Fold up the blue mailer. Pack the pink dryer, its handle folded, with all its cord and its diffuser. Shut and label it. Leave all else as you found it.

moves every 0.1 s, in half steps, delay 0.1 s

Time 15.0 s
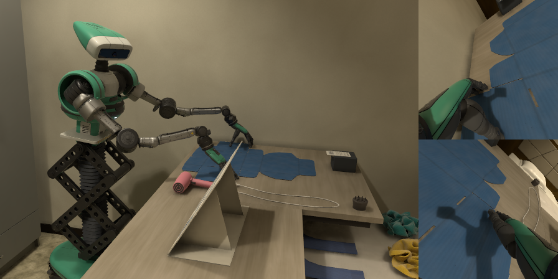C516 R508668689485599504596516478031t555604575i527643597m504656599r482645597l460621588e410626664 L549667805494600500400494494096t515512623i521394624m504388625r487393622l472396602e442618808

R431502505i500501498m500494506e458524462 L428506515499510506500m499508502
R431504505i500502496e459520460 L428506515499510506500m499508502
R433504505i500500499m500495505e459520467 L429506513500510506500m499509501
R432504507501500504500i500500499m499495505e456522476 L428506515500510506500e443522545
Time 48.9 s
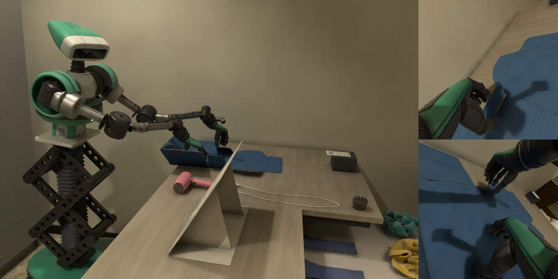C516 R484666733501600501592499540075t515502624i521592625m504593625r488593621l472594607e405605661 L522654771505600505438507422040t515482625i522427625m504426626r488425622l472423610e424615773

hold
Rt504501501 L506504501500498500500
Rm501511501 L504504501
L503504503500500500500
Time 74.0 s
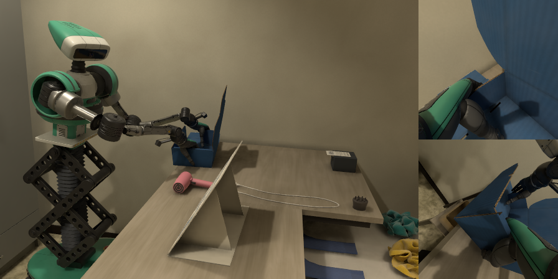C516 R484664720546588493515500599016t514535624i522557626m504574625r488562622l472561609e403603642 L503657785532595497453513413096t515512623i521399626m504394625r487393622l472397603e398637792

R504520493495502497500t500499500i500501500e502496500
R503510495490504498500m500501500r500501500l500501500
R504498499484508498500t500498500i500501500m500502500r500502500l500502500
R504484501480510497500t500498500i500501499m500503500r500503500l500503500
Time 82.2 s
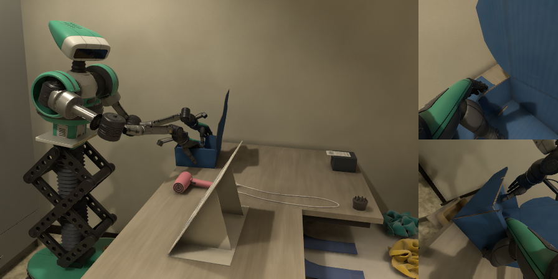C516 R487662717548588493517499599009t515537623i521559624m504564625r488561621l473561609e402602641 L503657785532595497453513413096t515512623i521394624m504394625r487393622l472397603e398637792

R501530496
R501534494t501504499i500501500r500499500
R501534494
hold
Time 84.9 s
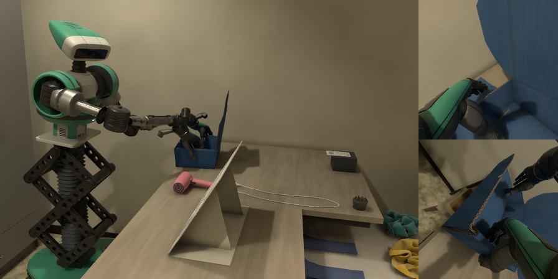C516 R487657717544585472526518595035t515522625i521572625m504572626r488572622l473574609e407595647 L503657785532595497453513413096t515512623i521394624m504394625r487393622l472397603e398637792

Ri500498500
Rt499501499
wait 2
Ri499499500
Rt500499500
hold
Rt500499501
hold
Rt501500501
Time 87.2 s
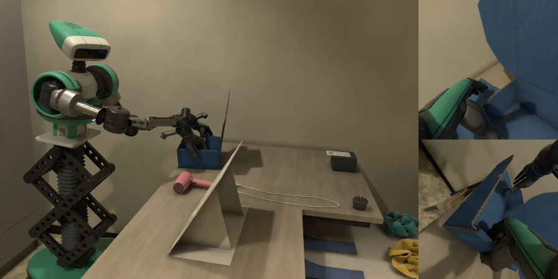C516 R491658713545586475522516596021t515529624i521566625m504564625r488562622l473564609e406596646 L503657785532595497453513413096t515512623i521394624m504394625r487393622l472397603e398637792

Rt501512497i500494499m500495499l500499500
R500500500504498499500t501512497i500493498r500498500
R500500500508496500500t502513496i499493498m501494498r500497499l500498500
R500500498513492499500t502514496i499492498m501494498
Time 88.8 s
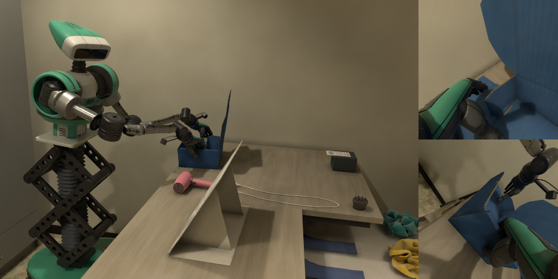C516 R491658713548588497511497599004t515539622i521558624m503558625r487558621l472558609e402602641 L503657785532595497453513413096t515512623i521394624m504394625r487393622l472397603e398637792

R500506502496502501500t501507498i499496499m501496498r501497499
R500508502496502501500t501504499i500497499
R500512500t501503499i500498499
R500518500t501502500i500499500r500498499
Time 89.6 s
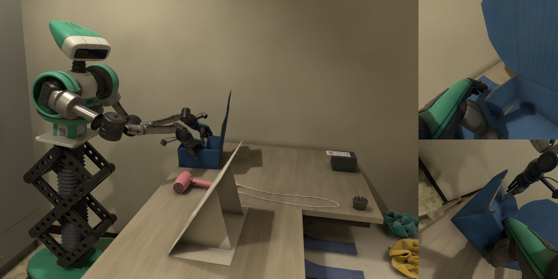C516 R491661714548587494512500599007t515536624i521559624m504557625r488558621l472558609e403602642 L503657785532595497453513413096t515512623i521394624m504394625r487393622l472397603e398637792

R500516498
R500518498e501502502
R500520498t502502499e500502502
R500524498500500500500t502503499
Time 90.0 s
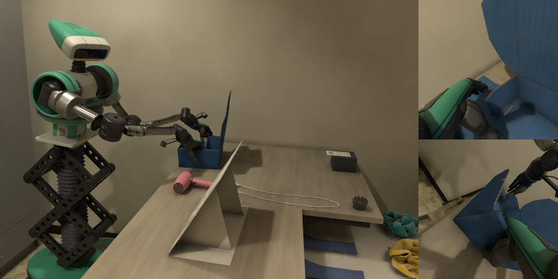C516 R491662714548587494512500599007t514535624i521558624m504557625r488557621l472558609e403602643 L503657785532595497453513413096t515512623i521394624m504394625r487393622l472397603e398637792

R499528496
R499532496r500501501
R499532496t501505499
hold
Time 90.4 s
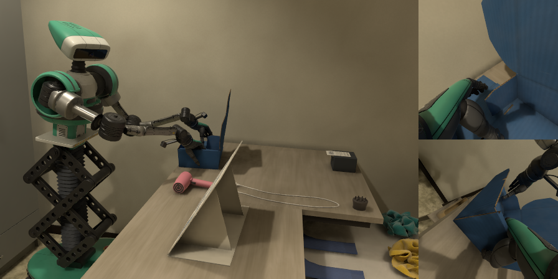C516 R491663714547588495513499599007t514534624i521557624m504556625r488558622l472558609e403603643 L503657785532595497453513413096t515512623i521394624m504394625r487393622l472397603e398637792

R501530494r500499500
R501530494
hold
hold
hold
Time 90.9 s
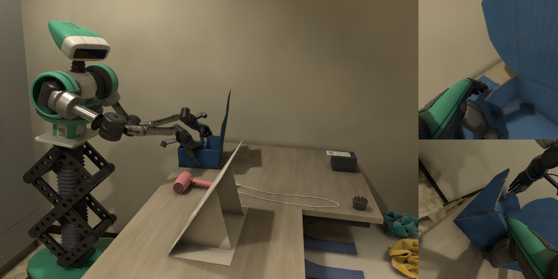C516 R491663714546588494513499599007t514535624i521557624m504556625r488557622l472558609e403603644 L503657785532595497453513413096t515512623i521394624m504394625r487393622l472397603e398637792

hold
hold
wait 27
R501532494
R501538494
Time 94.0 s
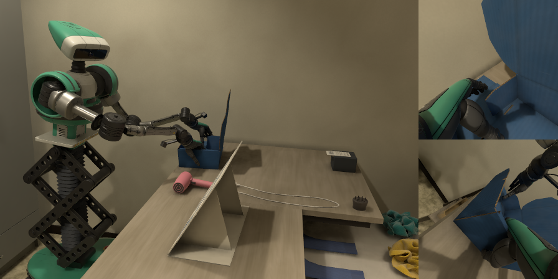C516 R491663714546588494513499599007t514535624i521557624m504556625r488557622l472558609e403603644 L503657785532595497453513413096t515512623i521394624m504394625r487393622l472397603e398637792

R501542494
R501546494
R501550494
hold
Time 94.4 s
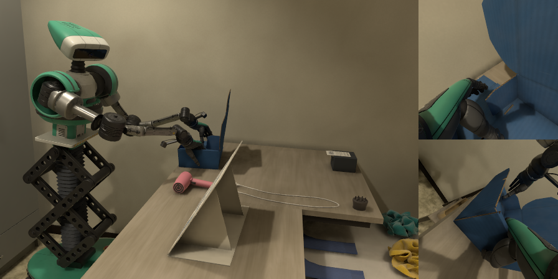C516 R491663714546589495513499599007t514534624i521557624m504556624r488557622l472558609e403603644 L503657785532595497453513413096t515512623i521394624m504394625r487393622l472397603e398637792

hold
hold
hold
hold
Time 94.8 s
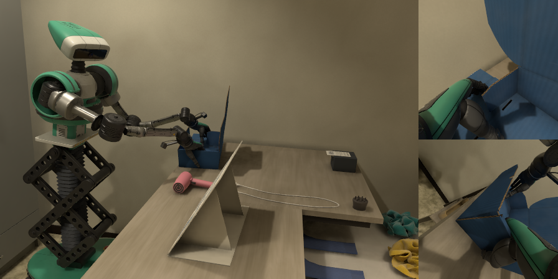C516 R491664714546589494513500599007t514534624i521557624m504556624r488557622l472558609e403604645 L503657785532595497453513413096t515512623i521394624m504394625r487393622l472397603e398637792

R501538496
hold
hold
hold
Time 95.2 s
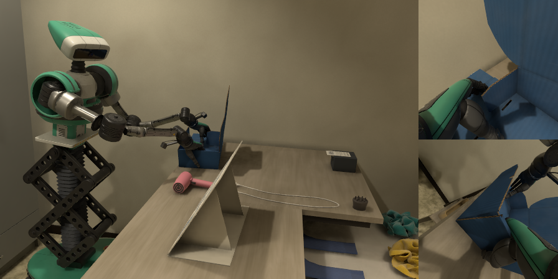C516 R491664714546589495513500599007t514534624i521557624m504556624r488557622l472558609e403604645 L503657785532595497453513413096t515512623i521394624m504394625r487393622l472397603e398637792

hold
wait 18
R501530496495500495500 L504472501
R501522496491500494500t502510497i500498500m500499500r500499500 L503440505
R502514499489498493500t503515495i500495499m500497499r500498499 L497422514e516484517
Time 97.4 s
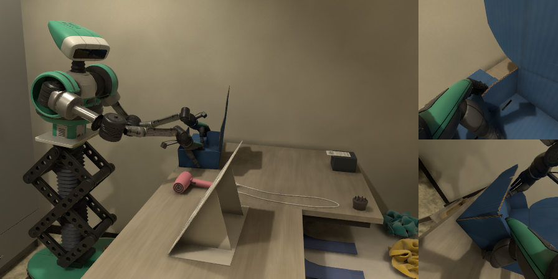C516 R490664714545589493513501599007t514534624i521557624m504556625r488557622l472558609e404603645 L503653785532595497453513413096t515512623i521394624m504394625r487393622l472397603e399636792

R503508497489498493500t503517494i500494498 L485432517
R503508497493500494500 L486456513
Rt502515495m500496498
R501508496499500496500 L502498500
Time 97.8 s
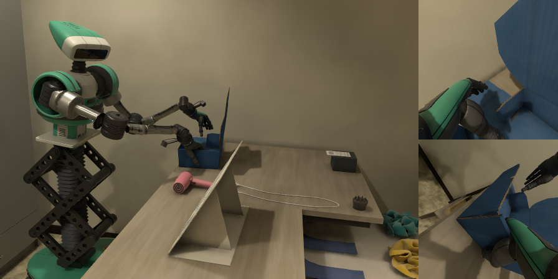C516 R491664714546588488513507599005t515536624i521557624m504556625r488556621l472558609e404601646 L501641788532595497453513413096t515512623i521394624m504394625r487393622l472397603e400635795

hold
Rt501514495
hold
hold
L498502500
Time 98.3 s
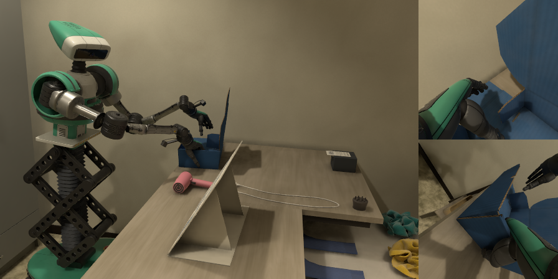C516 R491664714546588487513508599005t515536624i521557624m504556625r488556621l472558609e404601646 L501641788532595497453513413096t515512623i521394624m504394625r487393622l472397603e401634795

hold
L498500500
hold
hold
hold
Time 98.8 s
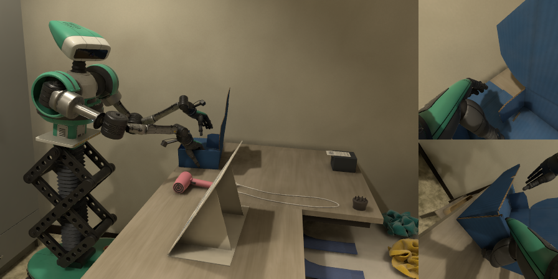C516 R491664714545588487513508599005t515536624i521557624m504556625r488556621l472558609e404601646 L500641788532595497453513413096t515512623i521394624m504394625r487393622l472397603e400635795

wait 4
Rt500514495i499494498
hold
Rt500517494i499493498m501495498l501499500
R500506498497498495500t502527488i499487495m501492496r500497499
R502504499495498497500t503531484i499485493m501491495
R502502500493500496500t503532484i499483492m500489495l500499500
R500500502493500496500r501497499
R486498507495502497500 L492500506500504500500
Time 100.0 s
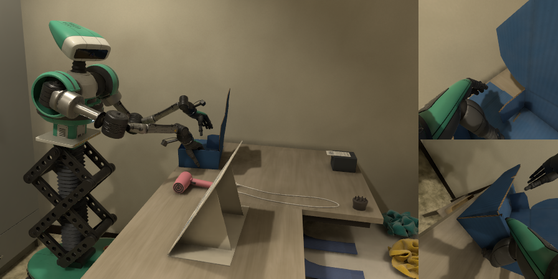C516 R491664714545588484513512598003t515537623i520556624m504556625r487555621l473557609e405600647 L501641788532595497453513413096t515512623i521394624m504394625r487393622l472397603e400635795

R472500511497504497500t503532484i500484493l500499500 L485500511500506500500
R460498519499506496500 L477500517500508500500
R455498522499508496500e497492481 L475500516500508500500
R453500523500510498500 L475500518500510500500
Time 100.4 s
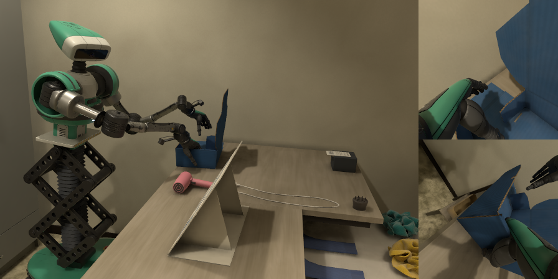C516 R485664716545587480516514598003t514537624i521556624m504555625r488554621l473556609e404599643 L497641791532595495449513415096t515512623i521394624m504394625r487393622l472397603e396636798

R455500522500508498500 L477500517500508500500
R469498515 L484500513500506500500
R488498507500502500500
hold
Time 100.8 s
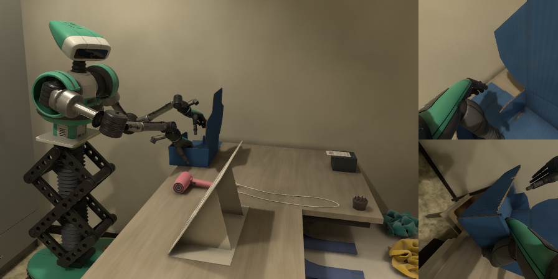C516 R477664720545587478521513597003t514537624i522556624m504555625r488554621l473555609e404599642 L494641793532595494445513418096t515512623i521394624m504394625r487393622l472397603e392636801

R500500500500500500500t501526489i498487495m501491496r500498499l500499500
Rt501523491i499489496m501492497r500499500
Rm501492496
hold
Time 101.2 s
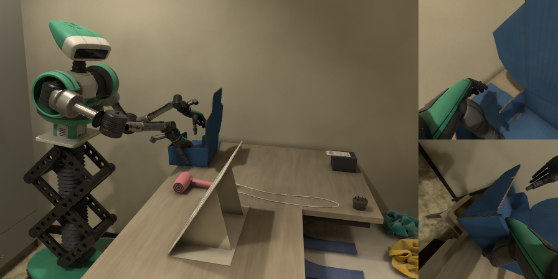C516 R477664720545587478521513597004t515537624i522556625m505556625r488555621l473555609e404599642 L494641793532595494445513418096t515512623i521394624m504394625r487393622l472397603e392636801

hold
L498498500
hold
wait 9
R500504500 L488492507504520499500
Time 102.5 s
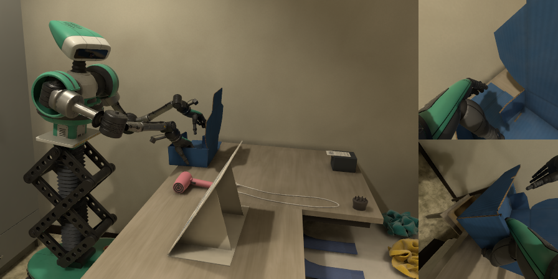C516 R477664720544587478521513597004t515537624i522556625m505556625r488555621l473554609e404599642 L494641793532595494445513418096t515512623i521394624m504394625r487393622l472397603e392636801

R500508500t500519493i498490496m500493497r500498499 L476486512509542498500
R498510500t499516494i498492496m500494497 L471486515513556497500
R498514500t499517493 L478492513514560495500e440480565
R500516500t500518493i500492497 L482494512516562496500e442472566
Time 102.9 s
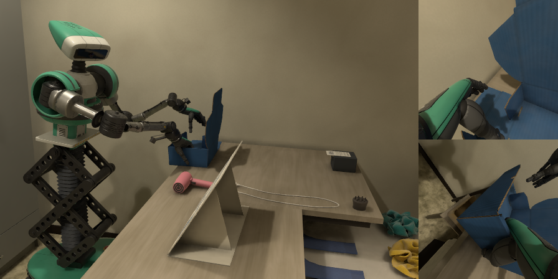C516 R477664720544587479521513597004t514536624i520556624m505555625r488554621l473554609e404599642 L488639796530595490418521447096t515512623i521394624m504394625r487393622l472397603e382634812

Rt500519493i500491497r500499500 L485494511516562496500e447468561
L482492512514560495500
Rt500517493i500493497 L482494514514560495500
L482492514514562495500
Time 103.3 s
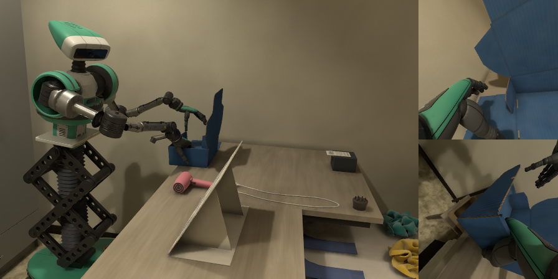C516 R477664720543588479521513597004t514536624i521556624m505555625r488554621l473554609e404599642 L484638798528595487404527488096t515512623i521394624m504394625r487393622l472397603e372627824

L482494514514562495500
Rt500516495m500495498 L482494514513562497500
L482494514515560498500
L484494514515560498500
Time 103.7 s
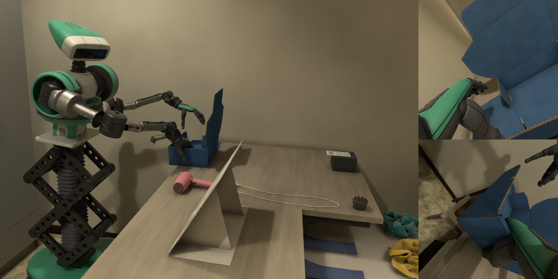C516 R477664720543588479521513597005t514536624i521556624m505555625r488554621l473554609e404599642 L481636800525596486408528527096t515512623i521394624m504394625r487393622l472397603e368618832

R499514498 L484494513513558497500
Ri499494498 L491496510507538498500
L497498505502516499500
hold
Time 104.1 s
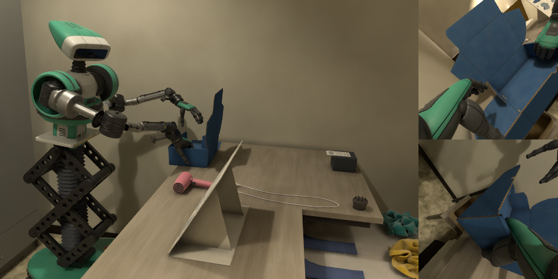C516 R477664720543588479521513597005t514536624i520556624m504555625r488554621l473554609e404599642 L479636802523596485419528552096t515512623i521394624m504394625r487393622l472397603e369615834

hold
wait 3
L504502501
hold
L502502500
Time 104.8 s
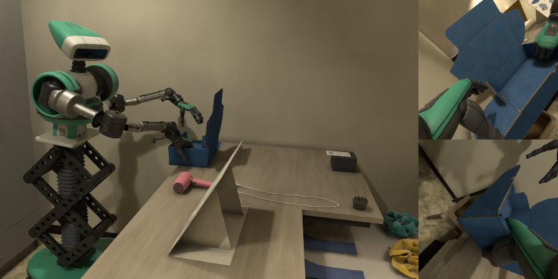C516 R477664720543588479521513597005t514536624i520556624m504555625r488554621l473554609e404599642 L479636802523596485419528552096t515512623i521394624m504394625r487393622l472397603e369615834

hold
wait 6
R500518498 L502530499
R500520498 L507558496
R499522498 L522566493
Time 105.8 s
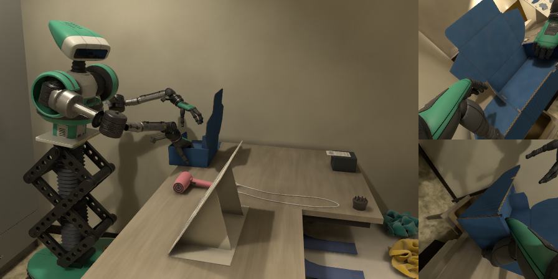C516 R477664720543588479521513597005t514536624i520556624m504555625r488554621l473554609e404600643 L479640802523596485419527552096t515512623i521394624m504394625r487393622l472397603e369616833

L538548489499502498500
Rt503517494m500496498 L552524476495510495500
L557504461494518492500
L551492447496526493500
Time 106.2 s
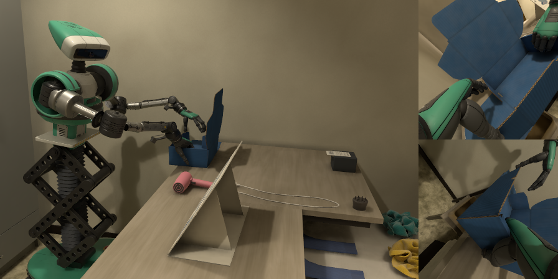C516 R477665720543588479521513597005t514536624i520556624m504555625r488554621l473554609e404599643 L488647797524595481424531557096t514514622i521394624m504394625r487393622l472397603e377618831

L537494435498532493500t501497501
L519496426499538498500
L503500422502542500500t502496501
L487502422505542503500
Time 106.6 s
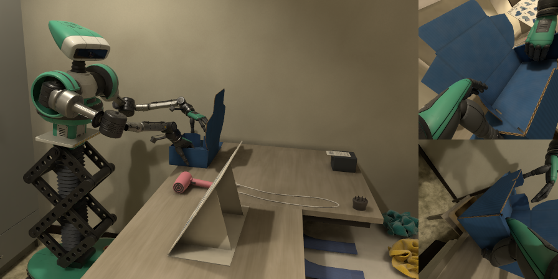C516 R477665720543588479521513597005t514536624i520556624m504555625r488554621l473554609e404599643 L492646785521594475439533572096t514514622i521394624m504394625r487393622l472397603e389619826

L476506426509540506500t502497501
L462508430512538509500t502497501
L454512439516536508500
L448512452516530508500
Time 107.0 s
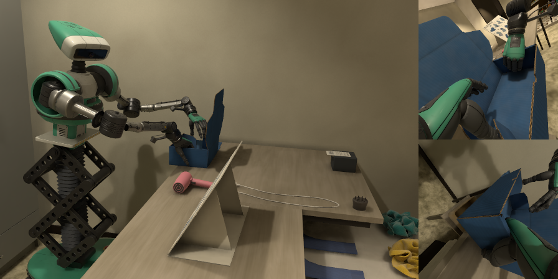C516 R477665720543588479521513597004t514536624i520556624m504555625r488554621l473554609e404599643 L484648769509597479463523590096t515512623i521394624m504394625r487393622l472397603e395618823

R499522498 L449510464515524506500
L462508480509514504500t502498500
L474506489505508503500t502498500
L487504495t502498500
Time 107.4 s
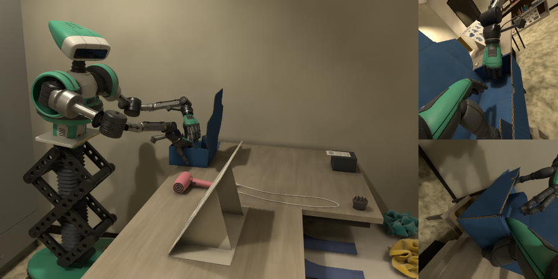C516 R477665720543588479521513597004t514536624i520556624m504556625r488555621l473554609e404600643 L476649764504599486473515595096t516510623i521394624m504394625r487393622l472397603e394617824

L498502500t501498500
L523494514494490499500
L548488531487480495500
L561484543483472494500
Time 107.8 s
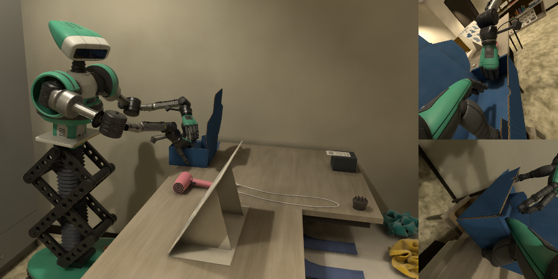C516 R477665720543588480521513597004t514536624i520556624m504556625r488555621l473554609e404600643 L479648766506598482468519593096t516508623i521394624m504394625r487393622l472397603e394617824

L562484549481470493500
L553480557484466492500
L538480568484460490500t499503500
L515476580485456488500t499504500
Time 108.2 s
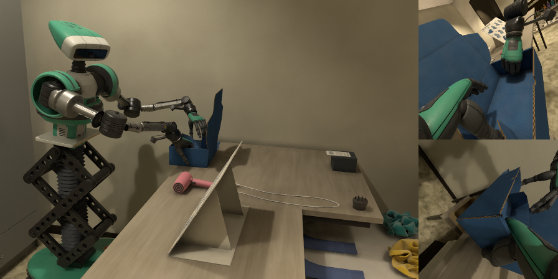C516 R477665720543588480521512597004t514536624i520556624m504556625r488555621l473554609e404600643 L489645775515595474452530582096t516508623i521394624m504394625r487393622l472397603e391618825

L492474589483452485500
L473470596482450481500
L465472594482452481500
L473482565488468489500
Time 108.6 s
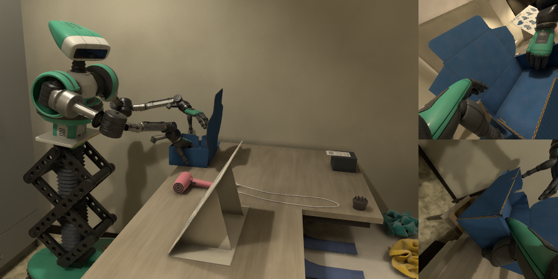C516 R477665720543588480521513597004t514536624i520556624m504556625r488555621l473554609e404600643 L488639793535589471432546558096t515512623i521394624m504394625r487393622l472397603e372622829

hold
hold
L505504497500502500500
hold
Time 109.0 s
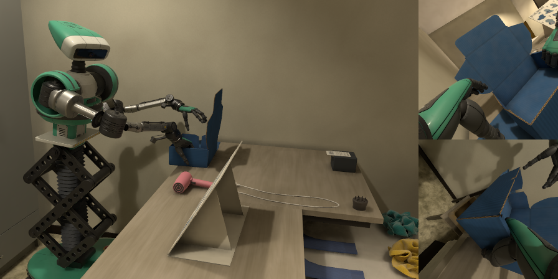C516 R477665720543588480521512597005t514536624i520556624m504556625r488555621l473554609e404600643 L485637799541587471429550549096t515512623i521394624m504394625r487393622l472397603e369623828

hold
hold
hold
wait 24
L467530516479486493500
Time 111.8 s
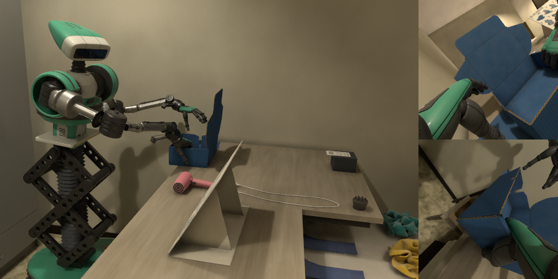C516 R477665720543588479521513597004t514536624i520556624m504556625r488555621l473554609e404600643 L485637799541586471429551549096t515512623i521394624m504394625r487393622l472397603e369623828

L433558535459472483500
L409580547447464480500
R499524498 L409578547446464478500
L413582542446464478500e419554366
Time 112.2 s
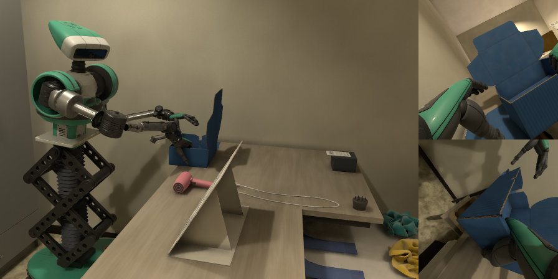C516 R477665720543588479521513597004t514536624i520556624m504556625r488555621l473554609e404600643 L471649806559568457430570515096t515512623i521394624m504394625r487393621l472397603e348638808

L420582537445464480500e443536378
L437576529444466484500e469526389
L454568517441466487500e491522399
L470564503441468489500e498512419
